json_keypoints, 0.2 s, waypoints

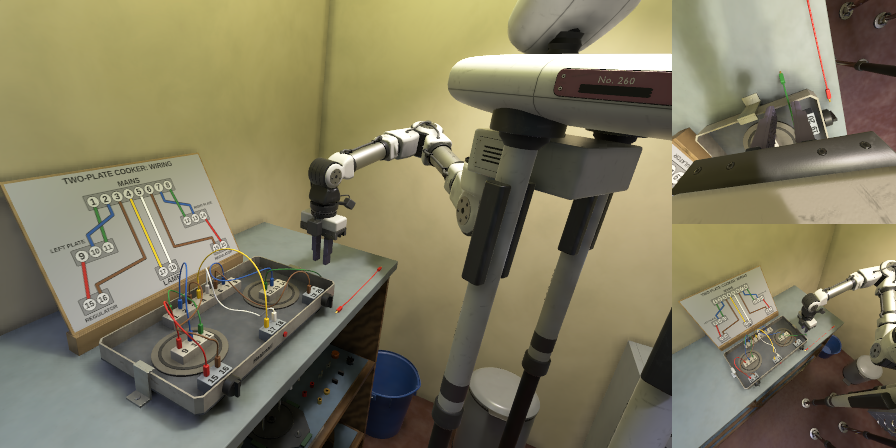R 527 225 106, 1 -4 -100, -93 -36 1, 22. Base. Camera -227 710 539, 77 -53 -35, -54 -84 9
{"arm": {"points": [526.3, 229.3, 226.4, 546.9, 232.2, 106.3, 507.4, 216.9, 106.7]}, "base": [0.0, 0.0, 0.000]}

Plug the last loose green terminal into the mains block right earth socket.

{"arm": {"points": [540.7, 193.0, 214.7, 553.5, 211.9, 95.1, 515.6, 193.3, 95.5]}, "base": [0.2, -0.1, -0.001]}
